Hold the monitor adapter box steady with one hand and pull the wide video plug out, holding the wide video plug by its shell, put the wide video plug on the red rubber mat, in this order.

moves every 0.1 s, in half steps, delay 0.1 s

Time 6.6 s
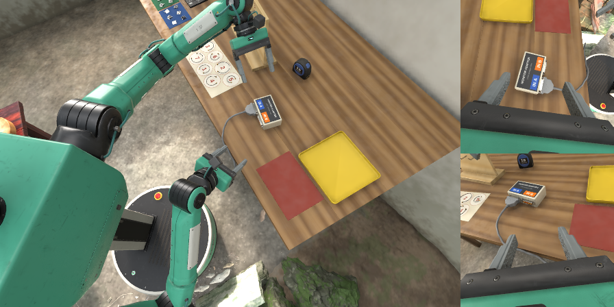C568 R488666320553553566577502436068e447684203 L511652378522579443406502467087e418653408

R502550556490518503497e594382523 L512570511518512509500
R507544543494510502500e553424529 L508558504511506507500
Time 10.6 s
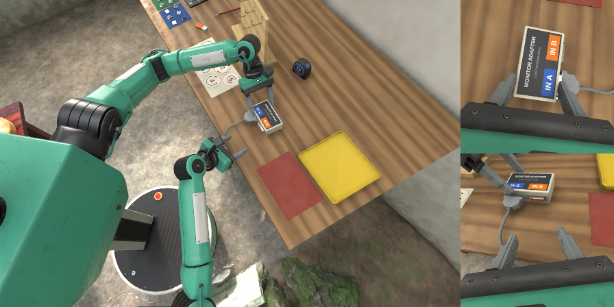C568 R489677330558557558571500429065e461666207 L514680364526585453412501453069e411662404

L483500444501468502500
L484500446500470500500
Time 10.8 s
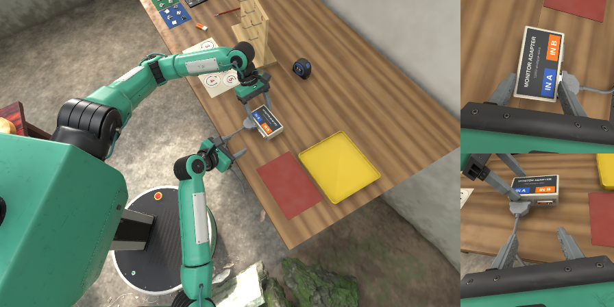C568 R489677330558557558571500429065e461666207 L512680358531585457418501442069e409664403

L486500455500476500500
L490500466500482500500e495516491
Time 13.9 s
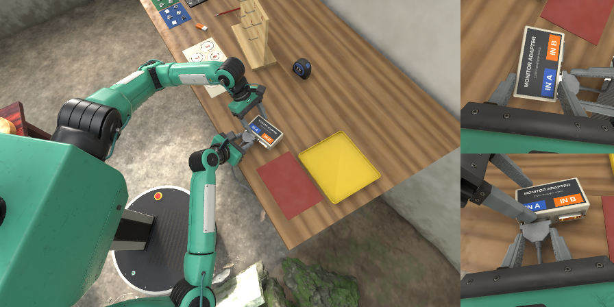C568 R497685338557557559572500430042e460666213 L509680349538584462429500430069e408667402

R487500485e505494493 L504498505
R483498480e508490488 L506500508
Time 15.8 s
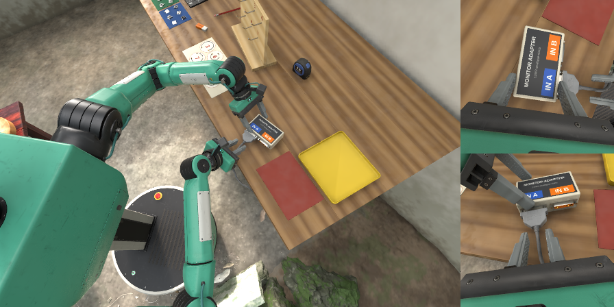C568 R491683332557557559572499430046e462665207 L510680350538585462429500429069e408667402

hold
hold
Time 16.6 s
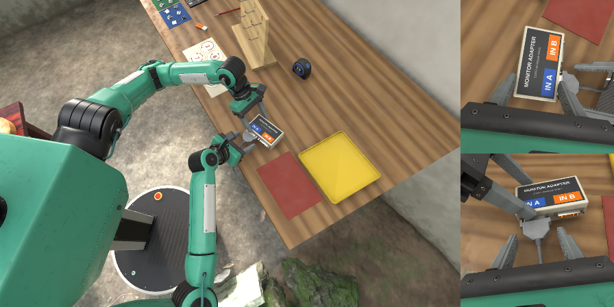C568 R497685339557557558572499430065e461664214 L510680350538585462429500430069e408667402

R500500500
R499498498501500502460
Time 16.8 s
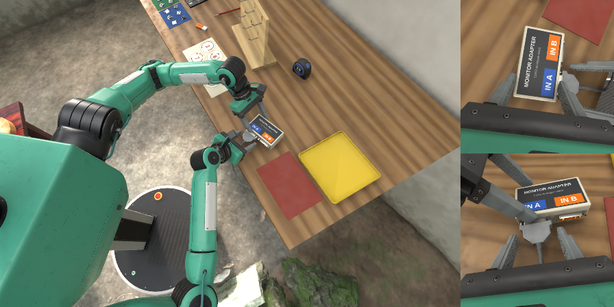C568 R498686339557557559572499430065e461664214 L510680350538585462429500429069e408667402

R499498498501500502460
R499498498500500500460
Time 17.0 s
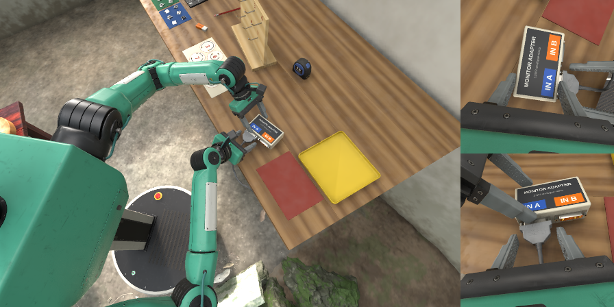C568 R498685339557558559572500430043e461664214 L510680350538585462429500429069e408667402

R499498498500500500460
R499498498502500499490
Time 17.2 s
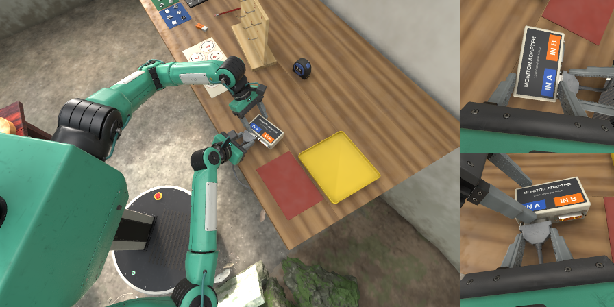C568 R498685339557558559572500430042e461664214 L510680350538585462429500429069e408667402

R499498498502500499490
R499498498500500500490
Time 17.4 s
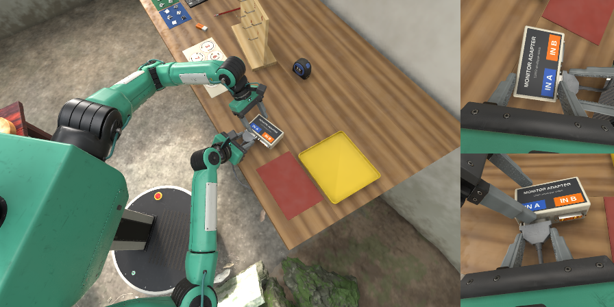C568 R498686339557557559572500430042e461664214 L510680350538585462429500429069e408667402

hold
hold
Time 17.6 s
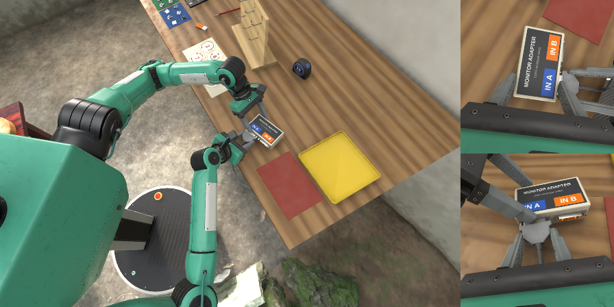C568 R498686339557558559572500430042e461664214 L510680350538585462429500429069e408667402

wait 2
R497498497
R493498495 L500498500
R491498492 L501498502
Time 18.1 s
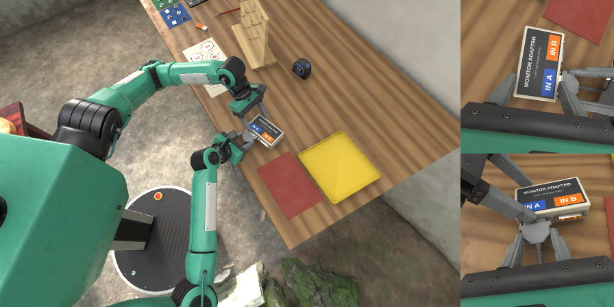C568 R498685339557558559572500430042e461664214 L510680350538585462429500430069e408667402

R490498490 L503498503
R486498486
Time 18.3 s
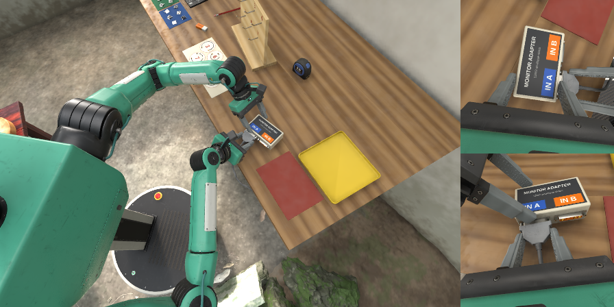C568 R497685339557557559571500430042e461664213 L509680350537585461429499430069e408667402

R483498483
R481498480
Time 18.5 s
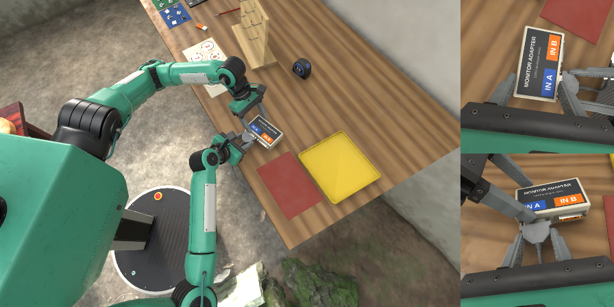C568 R497685338557557559572500430042e461664213 L509680349536585461428498430069e409667402

R477498475
R473492470e504498483 L508500509
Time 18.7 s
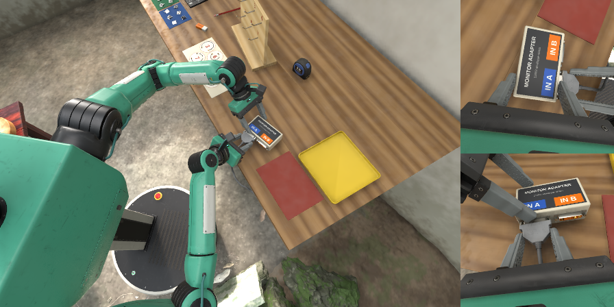C568 R495685337557557559572500430043e461665211 L509680349536584460428498431069e409667402

R476486474e506494485 L505500506
R486488486499500498468
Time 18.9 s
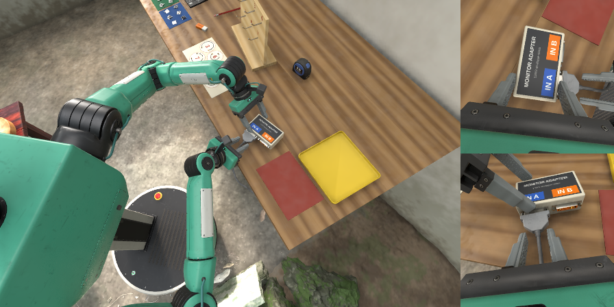C568 R492684334557557559572500430032e462665208 L510680350538584462429500429069e408667402

hold
hold
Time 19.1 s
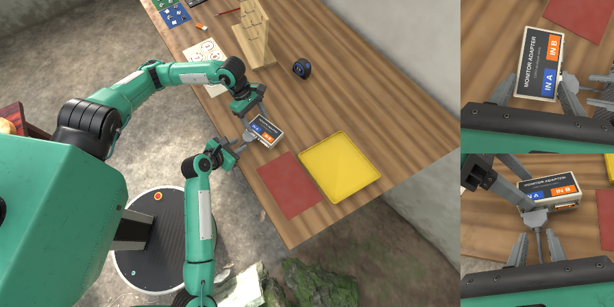C568 R492683333557557559572500430009e462664208 L510680350538585462429500429069e408667402

hold
R499498498
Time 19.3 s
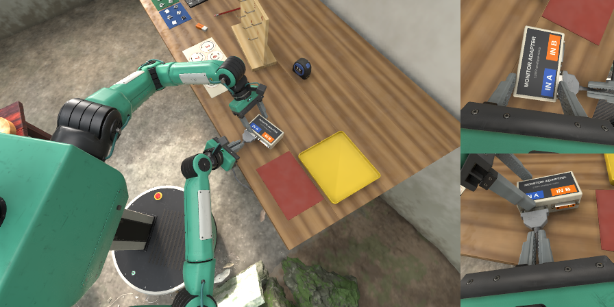C568 R492683333557557559572500430005e462664208 L510680350538585462429500429069e408667402

hold
hold
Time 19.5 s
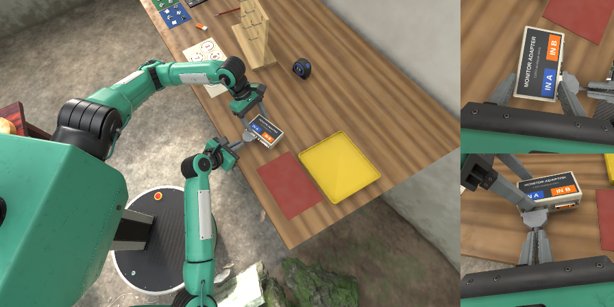C568 R492683333557557559572500430005e462664208 L510680350538585462429500429069e408667402

R499500498500500500540
R499500498500500500540
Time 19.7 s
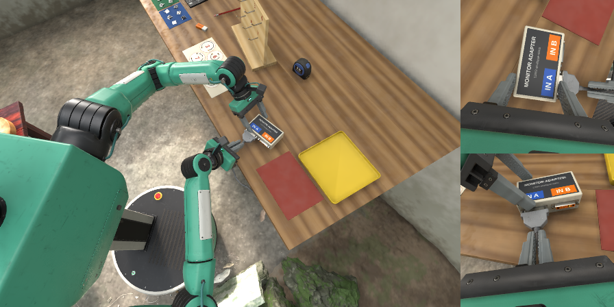C568 R492683333557557559572500430016e462664208 L510680350538585462429500429069e408667402

R499498498500500500540
R499498498500500500527
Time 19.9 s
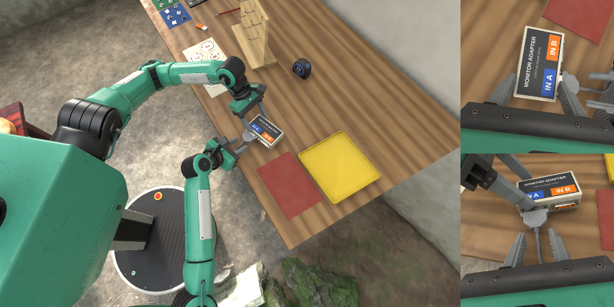C568 R492683333557557558572500430056e462664208 L510680350538585462429500429069e408667402

hold
hold
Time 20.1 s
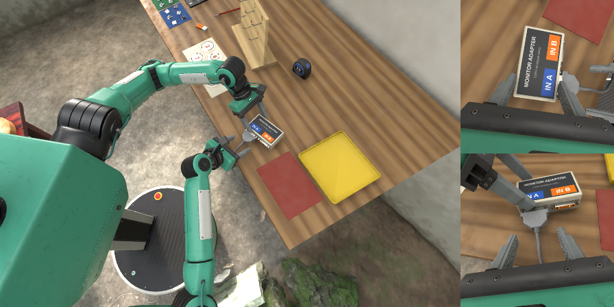C568 R492683333557558558572500430065e462664208 L510680350538585462429500429069e408667402

R503500503502500499500e504490507
R514504517505500496500e516468516
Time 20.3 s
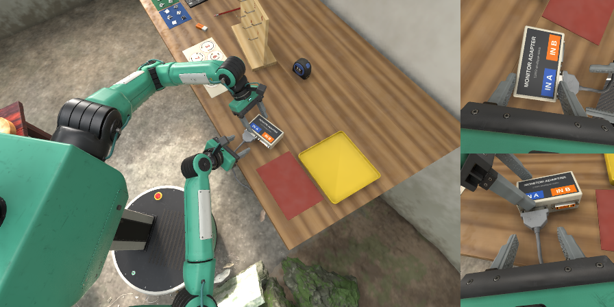C568 R492683334557557559572500430065e462664208 L510680350538585462429500429069e408667402

R523508525505500496500e521456522
R526508525503500497500e512470527
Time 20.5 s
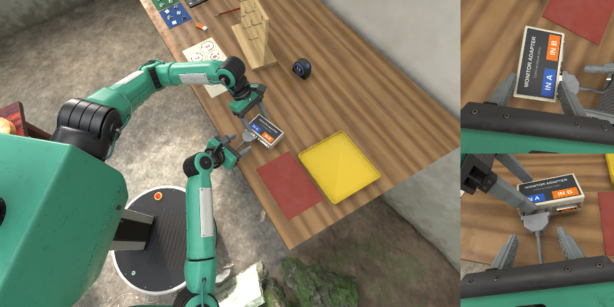C568 R495685337558555560572500430065e464659210 L510680350538585462429500429069e408667402

R521506519
R510502510
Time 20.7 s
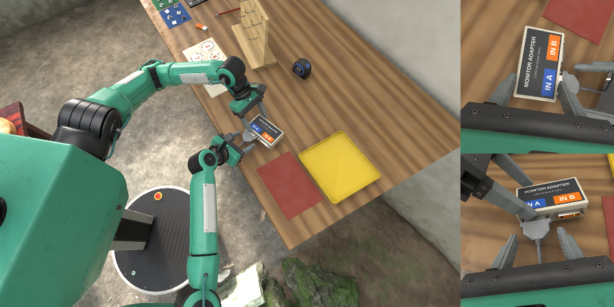C568 R497686339559555560572500430065e465658212 L510680350538585462429500429069e408667402

hold
hold
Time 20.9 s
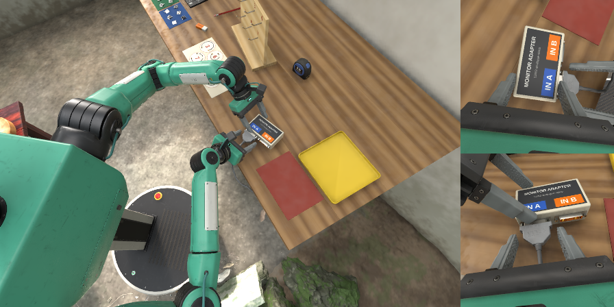C568 R498686340559555560572500430065e465657213 L510680350538585462429500429069e408667402

R497498497500500500460
R499498498500500500460
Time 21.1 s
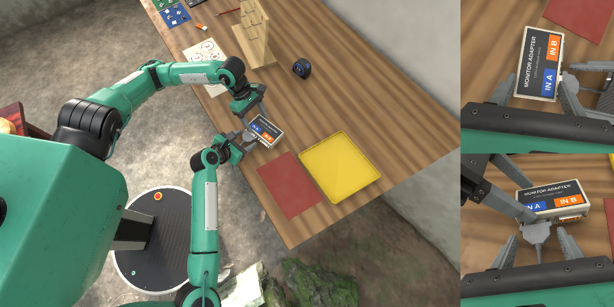C568 R498685339558555560572500430050e465657213 L510680350538585462429500429069e408667402

R499498498500500500460
R499500498502500499490
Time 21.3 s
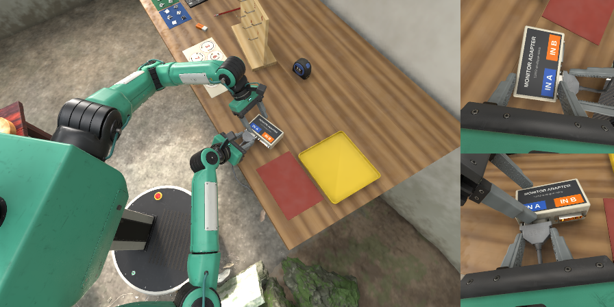C568 R498685339558555560572500430042e465657213 L510680350538585462429500429069e408667402

R499500498502500499490
R499498498500500500490
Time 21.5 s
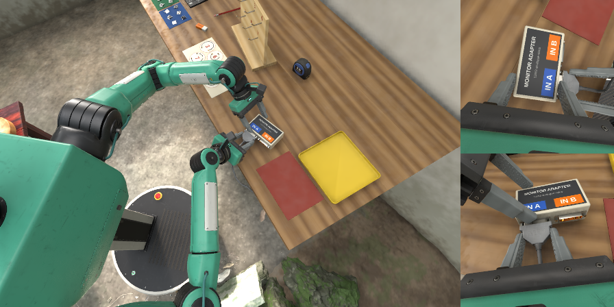C568 R498686339559554560572500430042e465658212 L510680350538585462429500429069e408667402

hold
hold
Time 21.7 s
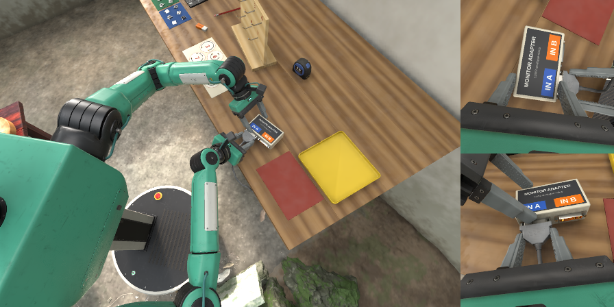C568 R498685339559555560572500430042e465658213 L510680350538585462429500429069e408667402

hold
hold
R499496498492500509500
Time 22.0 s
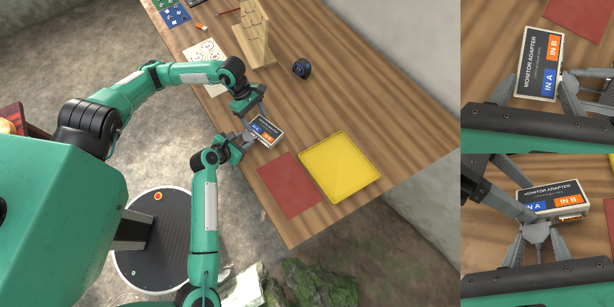C568 R498685339559555560572500430042e465658213 L510680350538585462429500429069e408667402

R499494498484500516500
R496494495489500512500
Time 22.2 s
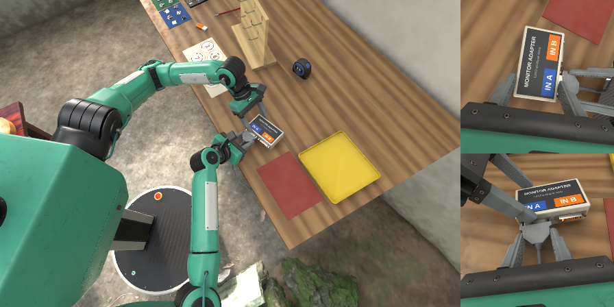C568 R498685339556560557572500430042e466654214 L510680350538585462429500429069e408667402

R492496494
R488494489
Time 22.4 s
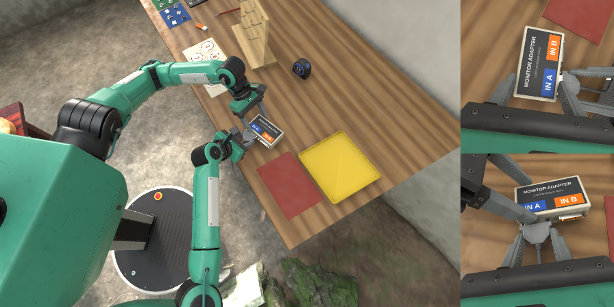C568 R498685339554564555572500430042e466653215 L510680350538585462429500430069e408667402

R486494486
R488494489
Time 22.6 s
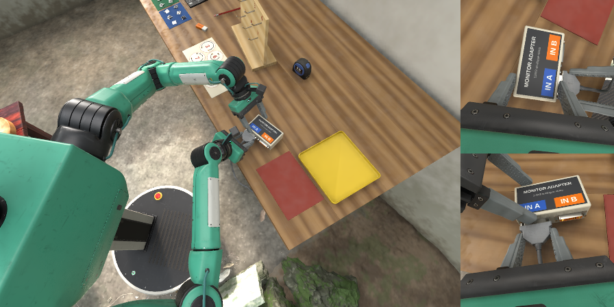C568 R497685338554563555572500430042e466654214 L509680349537584461428499430069e408667402

hold
hold
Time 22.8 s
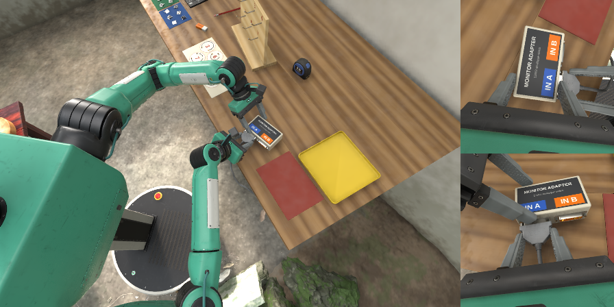C568 R497685338554563556572500430042e466654214 L509680349536584461428498430069e408667402

R491492492 L508500509
R490490490 L509500511
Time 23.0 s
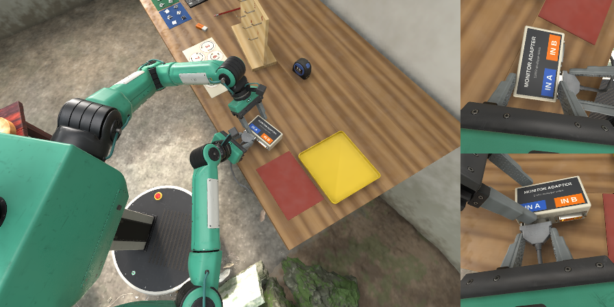C568 R497685338554563556572500430042e466654214 L509680349536584460428498430069e408667402

R488488489 L510500512
R487488487 L510500512
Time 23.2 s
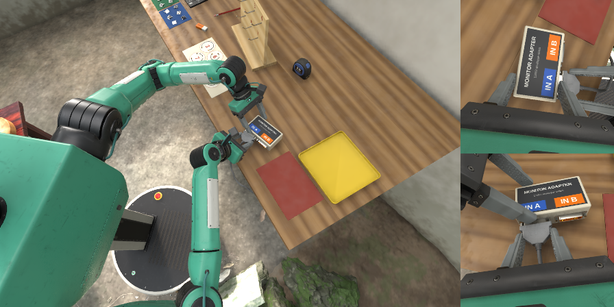C568 R496684338554564556572500430042e466653214 L509680349535584460428497430069e409667402

hold
hold
